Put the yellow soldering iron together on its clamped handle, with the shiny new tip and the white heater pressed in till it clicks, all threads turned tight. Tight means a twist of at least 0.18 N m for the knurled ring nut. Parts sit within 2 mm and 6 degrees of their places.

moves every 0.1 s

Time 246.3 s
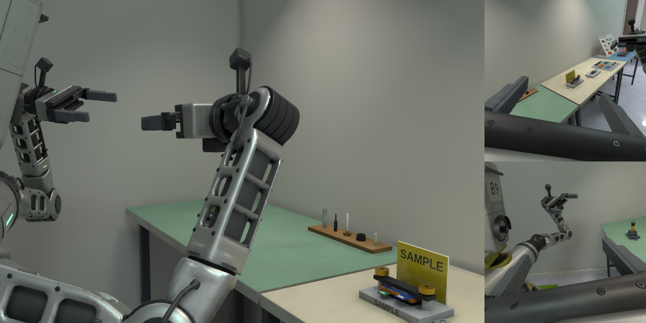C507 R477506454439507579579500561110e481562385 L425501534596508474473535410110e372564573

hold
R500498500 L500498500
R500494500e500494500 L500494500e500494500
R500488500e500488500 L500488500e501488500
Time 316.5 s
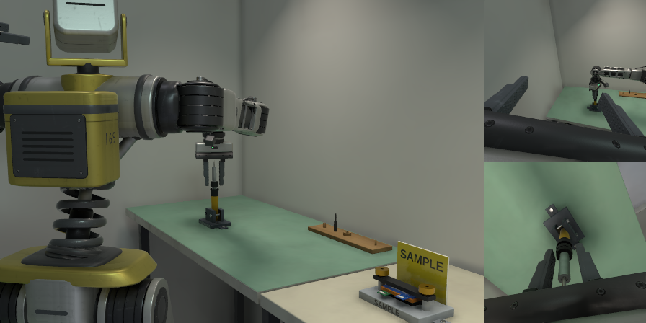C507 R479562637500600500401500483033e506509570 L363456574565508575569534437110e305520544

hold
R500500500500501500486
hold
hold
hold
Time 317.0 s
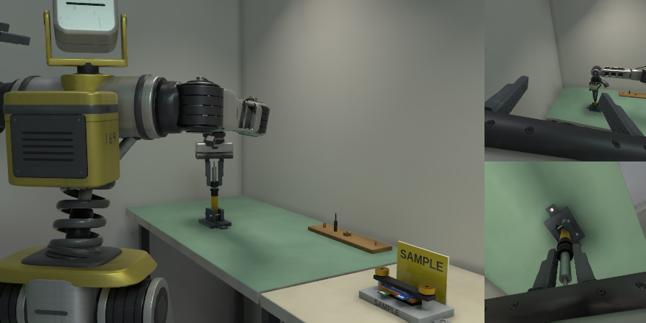C507 R480563637500600500401500484025e507509570 L363456574565508575569534437110e305520544

R500500500499512500500
R500500500499534500500
R500500500500551500500
R500500500500556500500
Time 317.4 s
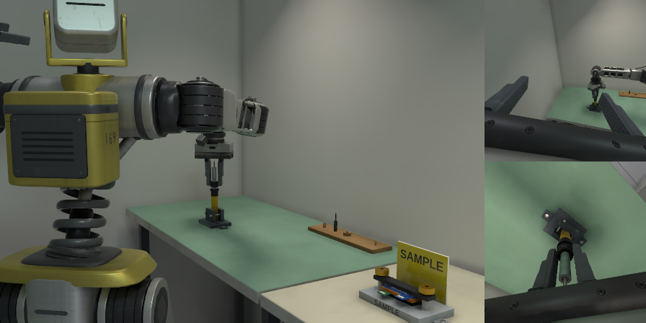C507 R480563637500600500404500526025e506509571 L363456574565508575569534437110e305520544

R500500500500557500500
R499500500500557500500
R499500500500557500500
R499500500500556500500e499506499
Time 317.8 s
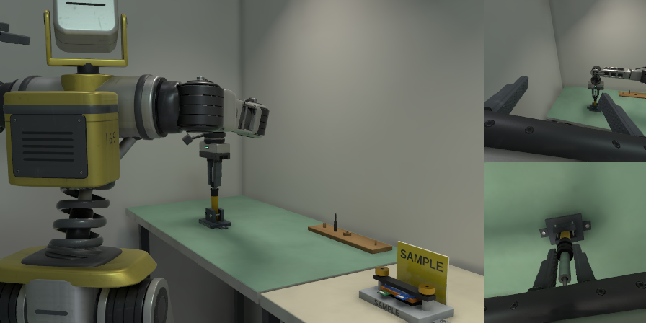C507 R480563637500600500455500589025e506509570 L363456574565508575569535437110e305520544

R499500500500556500500
R499500500500557500500
R499500500500557500500
R499500500500557500500
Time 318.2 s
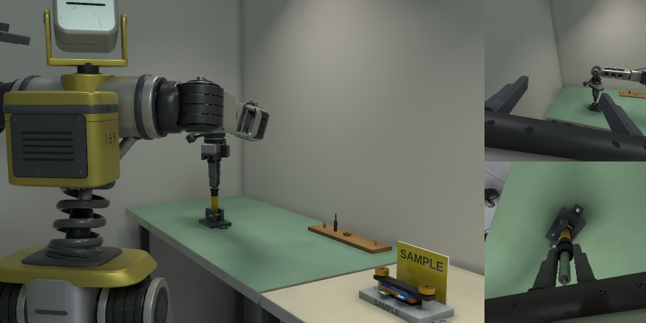C507 R480563637500600500535500594025e506511570 L363456574565508575569535437110e305520544

R499500501500557500500
R499500501500556500500
R499500501500556500500
R499500501500557500500
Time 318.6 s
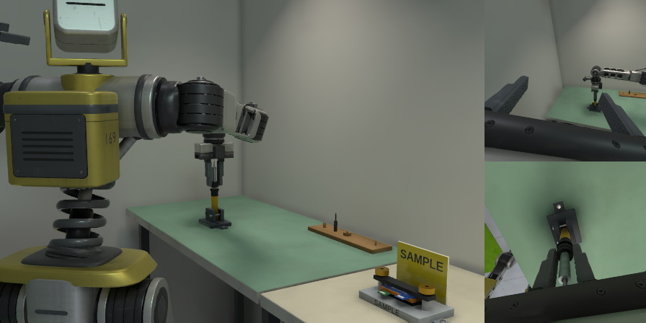C507 R480563637500600499593500537025e505512570 L363456574565508575569535437110e305520544

R499500501501557500500
R499500501501557500500
R500500501501557500500
R500500501500557500500
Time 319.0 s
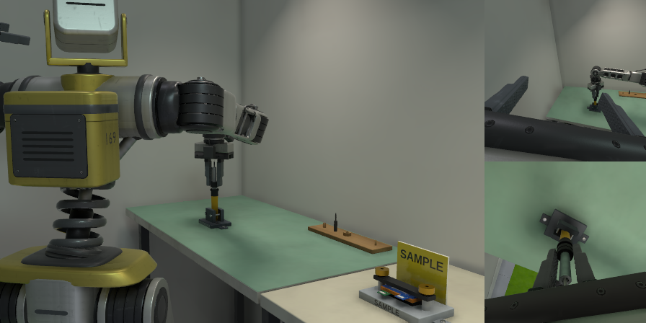C507 R480563637500600500590500456025e505513570 L363456574565508575569535437110e305520544

R500500501500557500500e496507500
R500500501500557500500
R500500501500557500500
R500500501500556500500
